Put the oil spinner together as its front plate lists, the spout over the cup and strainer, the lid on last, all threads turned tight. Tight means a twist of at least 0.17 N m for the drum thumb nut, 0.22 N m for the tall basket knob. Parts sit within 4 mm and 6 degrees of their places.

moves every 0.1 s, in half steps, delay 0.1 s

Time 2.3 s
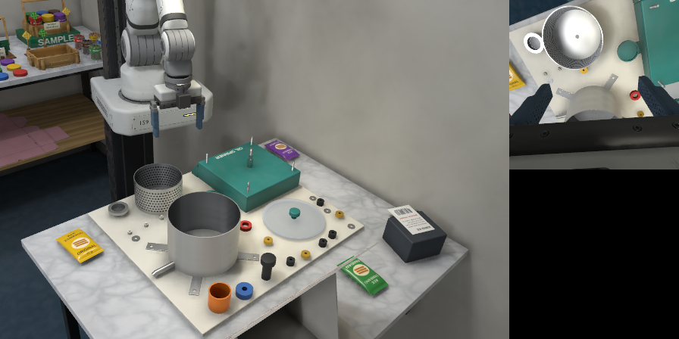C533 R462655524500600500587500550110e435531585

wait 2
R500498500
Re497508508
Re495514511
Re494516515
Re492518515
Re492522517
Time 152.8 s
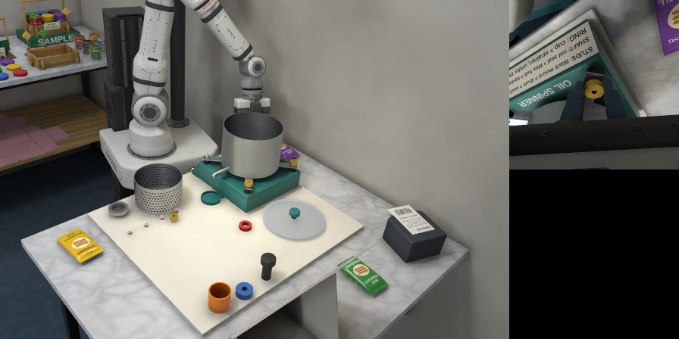C533 R515693592508596474595500531023e444573599

R500500500500520500500
hold
hold
R498500514500500500510
R495500524500500500503
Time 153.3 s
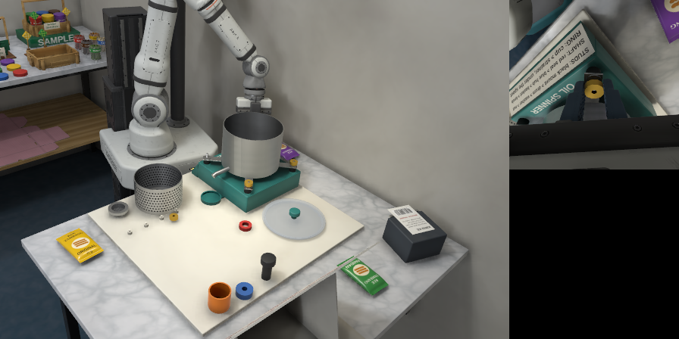C533 R515693592503596473599500513023e447573599

R494500519
R494500497
R500500468
R501500456
R502500466
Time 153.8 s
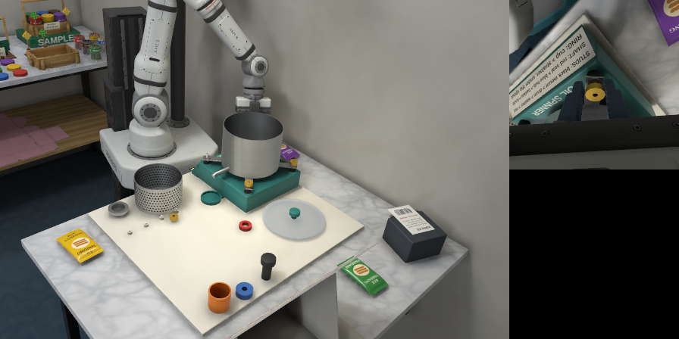C533 R515693593504596473599500513026e446573599

R506502487
R506500515
R504500539
R499498546
R498498538
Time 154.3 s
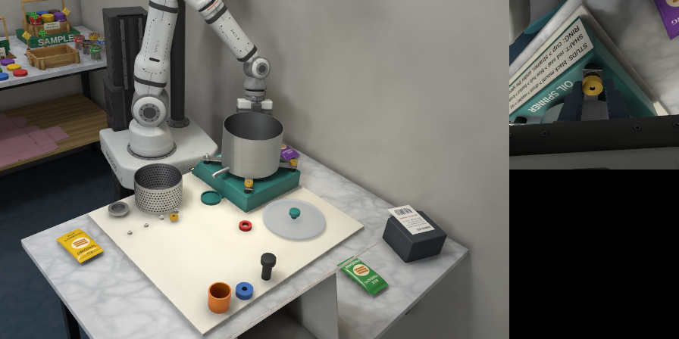C533 R516694592503596473599501513027e447573599

R494500513
R491500487
R496500463
R502500452
R503500460
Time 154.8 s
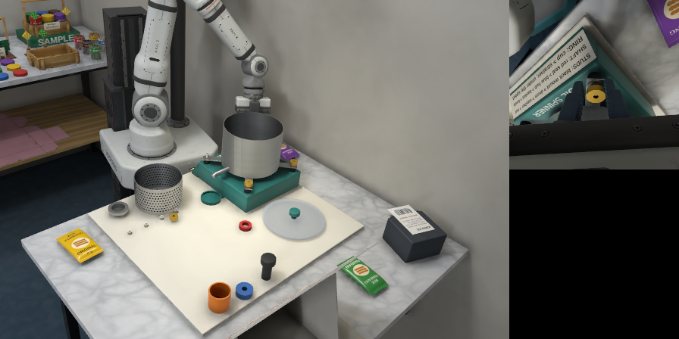C533 R515694593504596473599500513026e446573599

R504500480
R507500511
R506500535
R499500546
R497498542
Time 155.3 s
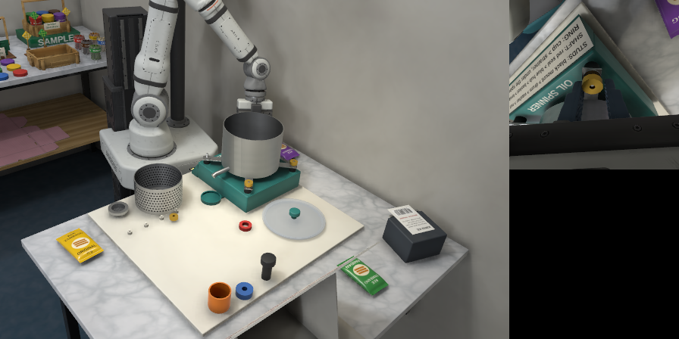C533 R516694591503596473599500513027e447573599

R496498520
R493500493
R494500467
R499500454
R503500458
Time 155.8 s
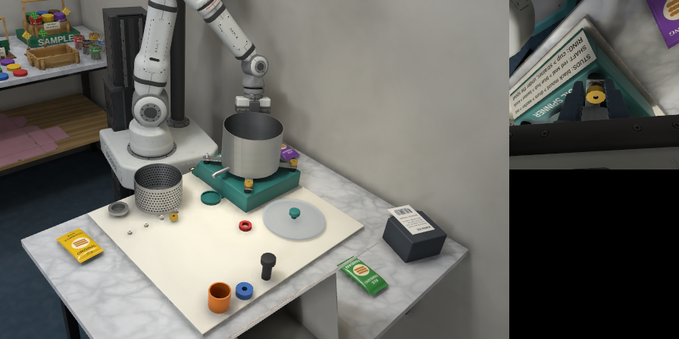C533 R515694594504596473599500513026e446573599

R505500476
R506500505
R506500531
R501500544
R497500544
